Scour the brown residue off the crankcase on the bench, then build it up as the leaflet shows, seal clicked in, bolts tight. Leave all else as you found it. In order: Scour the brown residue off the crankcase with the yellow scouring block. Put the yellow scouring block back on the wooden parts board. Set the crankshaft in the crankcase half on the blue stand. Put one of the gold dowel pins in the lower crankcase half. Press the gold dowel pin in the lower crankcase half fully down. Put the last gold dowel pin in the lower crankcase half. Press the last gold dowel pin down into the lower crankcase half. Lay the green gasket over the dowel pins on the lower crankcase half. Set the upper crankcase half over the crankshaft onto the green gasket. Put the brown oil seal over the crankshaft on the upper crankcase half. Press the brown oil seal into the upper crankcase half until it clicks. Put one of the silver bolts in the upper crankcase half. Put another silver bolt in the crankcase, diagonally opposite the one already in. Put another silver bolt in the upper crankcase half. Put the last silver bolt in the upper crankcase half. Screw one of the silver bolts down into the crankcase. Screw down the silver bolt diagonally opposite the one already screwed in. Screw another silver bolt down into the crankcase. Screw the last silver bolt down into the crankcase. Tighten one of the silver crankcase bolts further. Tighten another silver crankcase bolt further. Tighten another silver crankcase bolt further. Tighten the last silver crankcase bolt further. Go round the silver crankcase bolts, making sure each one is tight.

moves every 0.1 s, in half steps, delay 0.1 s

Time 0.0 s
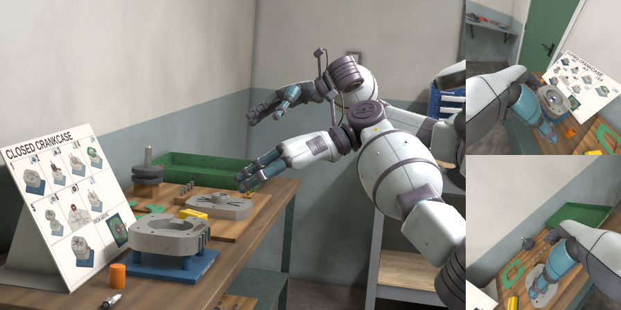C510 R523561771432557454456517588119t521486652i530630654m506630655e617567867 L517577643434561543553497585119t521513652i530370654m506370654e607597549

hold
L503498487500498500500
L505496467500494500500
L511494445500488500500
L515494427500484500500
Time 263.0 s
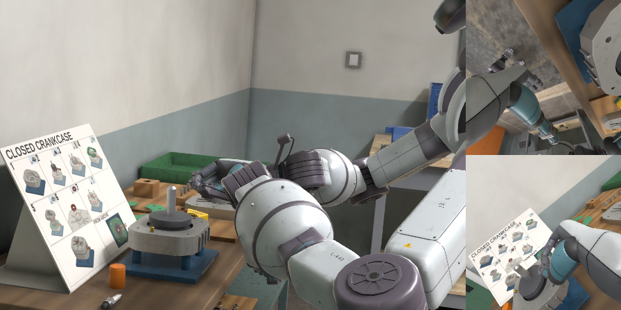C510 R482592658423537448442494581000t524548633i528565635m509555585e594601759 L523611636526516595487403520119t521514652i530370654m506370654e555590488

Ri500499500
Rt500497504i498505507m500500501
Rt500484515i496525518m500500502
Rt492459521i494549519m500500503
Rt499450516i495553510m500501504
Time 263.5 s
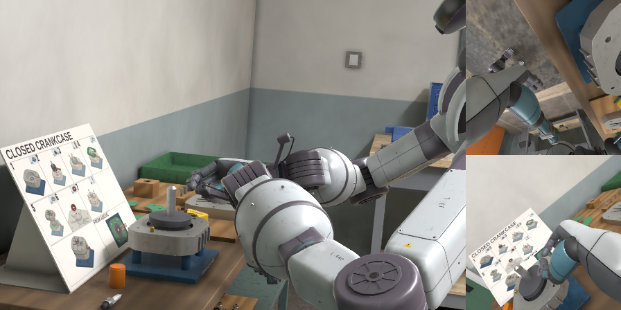C510 R482592658423537448442494581008t524539643i524581649m509555586e594601759 L523611636526516595487403520119t521514652i530370654m506370654e555590488

Rt499459505i499536500m500500506
Rt502475497
Rt500488497i501507498
Ri500503499
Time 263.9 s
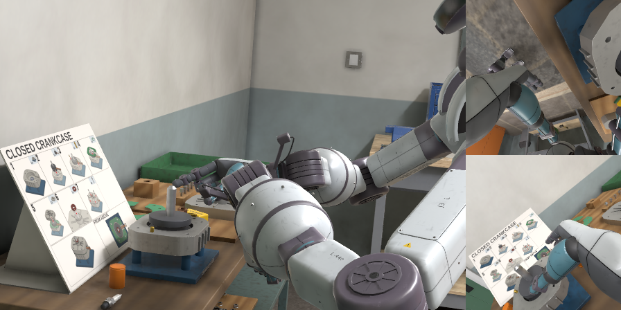C510 R482592658423537448442494581080t522491653i522627654m509555592e594601759 L523611636526516595487403520119t521514652i530370654m506370654e555590488

hold
Rt500505501i500499500
R501500502505498502500t500509501i499495501
R501498502513494502500t500512501i499492501
R504498503521490504500t500511500i500493500
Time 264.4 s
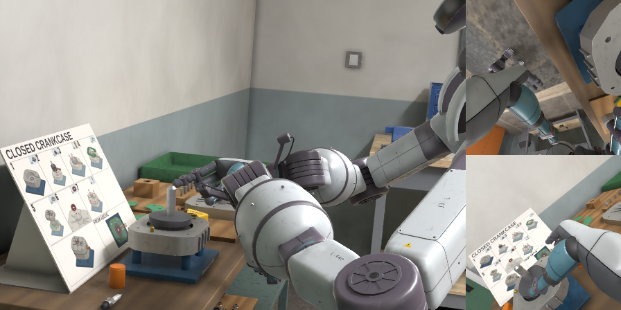C510 R482592658423538448442493581077t522492653i522623655m509555593e595601760 L523611636526516595487403520119t521514652i530370654m506370654e555590488

R504498503526488506500t500511500i500494499
R506500503531484506500t500511500i500495498e508464527
R505496504533482507500t500511500i500494499
R506498506534482508500t500511500i500493500
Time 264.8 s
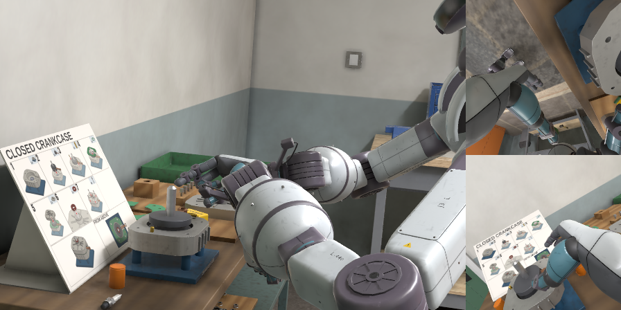C510 R483592658426544449436477573058t522505653i521613655m509555593e596596764 L523611636526516595487403520119t521514652i530370654m506370654e555590488

R505498504534482508500t500511500i500491500e509460529
R506498503534482508500t500510500i500490500
R506496503534482508500t500509500i500489500
R506500503533482507500t500508500i500489500
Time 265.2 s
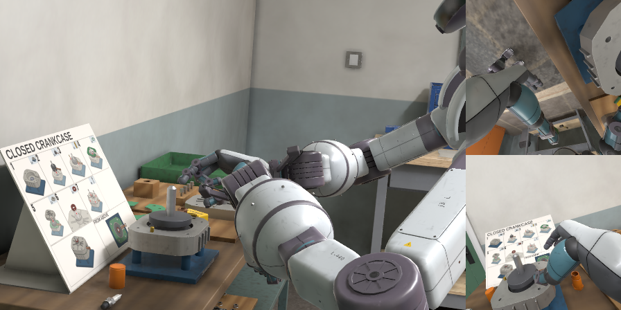C510 R484592659429552453430457557040t522519653i521603655m509555593e597588769 L523611636526516595487403519119t521514652i530370654m506370654e555589488

R504498503535482506500t500508500i501489500e504458523
R504498503536482507500t500508500i501489500
R504498503534482508500t500509500i501489500
R505498502533482507500t500509500i501489500
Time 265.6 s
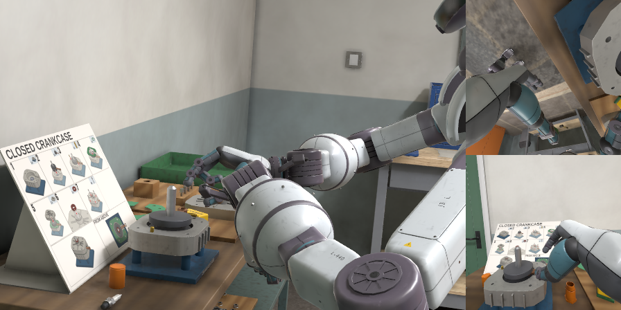C510 R486592660432560458427442535024t521528653i522589655m509555593e599580774 L523611636526516595487403519119t521514652i530370654m506370654e555589488

R504498503533482507500t500504500i501494500e501456518
R503498501534482508500t500503500i501495500
R503500501536482507500t500499500i500499500
R503500501536482507500t500504499i500495499m500500499
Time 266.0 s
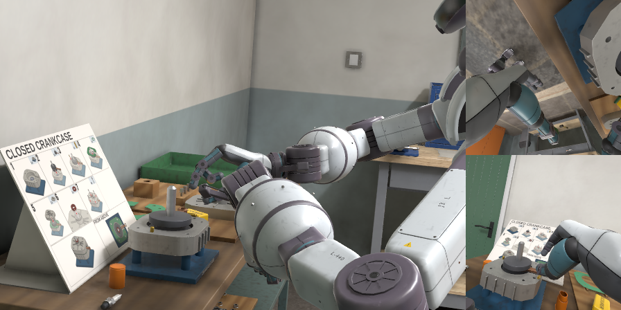C510 R486592661433566465428432511011t522535653i523579655m509555593e599573777 L523611636526516595487403520119t521514652i530370654m506370654e555589488

R503498501535482506500t500502500i500499500m500500501
R503500501533482507500t500503499i500497499m500499500e497456511
R503500501533482507500t500507498i501493498m500500498
R501500502534482508500t500501500i500501500m499500500
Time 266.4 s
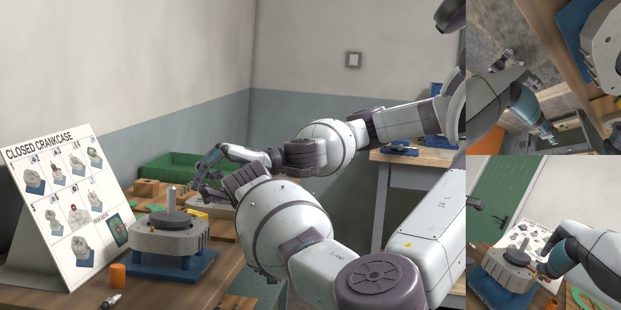C510 R487592661433570475431429484007t522538653i524576655m509555593e599565779 L523611636526516595487403520119t521514652i530370654m506370654e555589488

R500502500536482507500t500499501m500500501
R499502498535482506500
R499502498535482506500
R499502498535482506500e482446501
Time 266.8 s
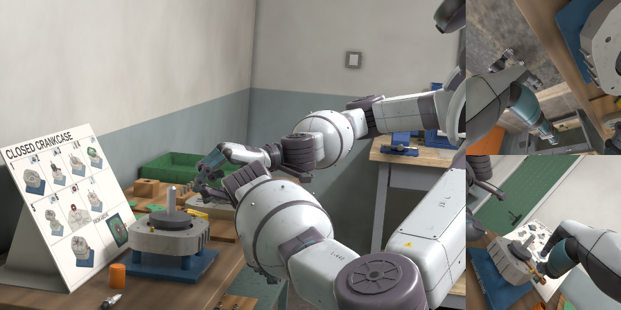C510 R487593662432572484439433459007t522539653i524577654m509554593e597557780 L523611636526516595487403520119t521514652i530370654m506370654e555589488

R498502497535482506500
R497502495533482507500
R496502497533482507500
R496504497536482507500
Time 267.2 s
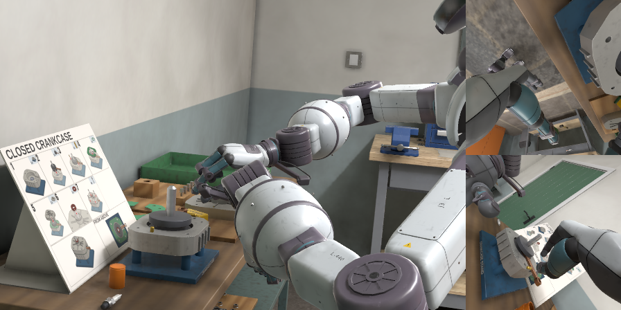C510 R486593661430571493449443436007t522538653i524577654m509554593e594548780 L523611636526516595487403519119t521514652i530370654m506370654e555590488

R496504497536482507500e474436490
R498506497533484507500
R496504497531484506500
R499504498527486503500
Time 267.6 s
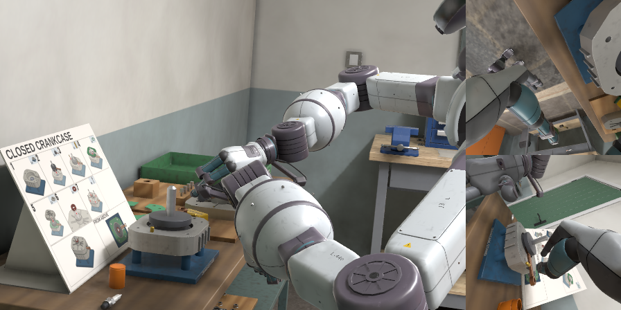C510 R486594661426567502461458418007t522538653i524577654m509554593e589537779 L523611636526516595487403519119t521514652i530370654m506370654e555590488

R499502498522490502500
R499506498514494501500
R497510499507496501500
R497518499
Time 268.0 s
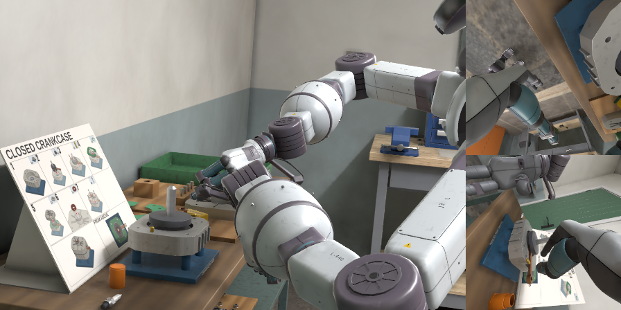C510 R485594661424565506468471410007t522538653i524577654m509554593e586529777 L523611636526516595487403519119t521514652i530370654m506370654e555590488

R497520499502500499500
R499516498
hold
hold
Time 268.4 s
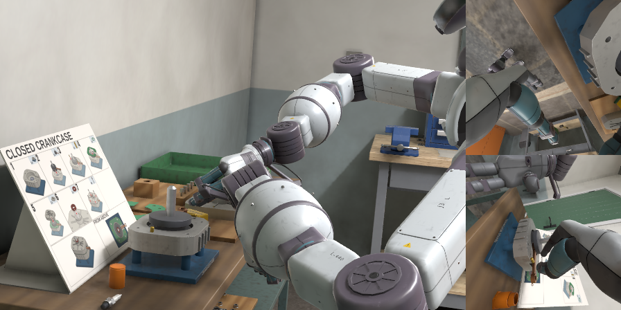C510 R485598661424565507469473409007t522538653i524577654m509554593e585531776 L523611637526516595487403520119t521514652i530370654m506370654e555590488

hold
hold
R498506501
R498510501500498500500
R497514499
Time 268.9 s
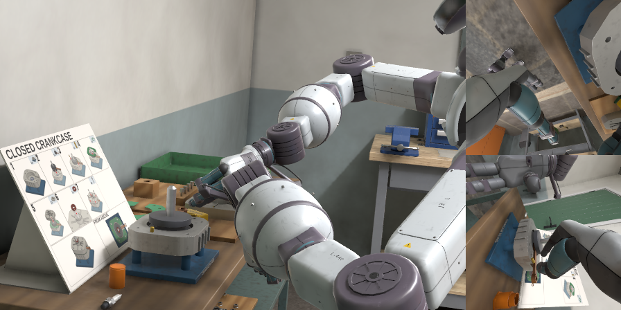C510 R485598661424565507469473409007t522538653i524577654m509554593e585531776 L523611636526516595487403520119t521514652i530370654m506370654e555590488

R497514499498498501500
R497514499498498501500
R498512501501498502500
R500508500
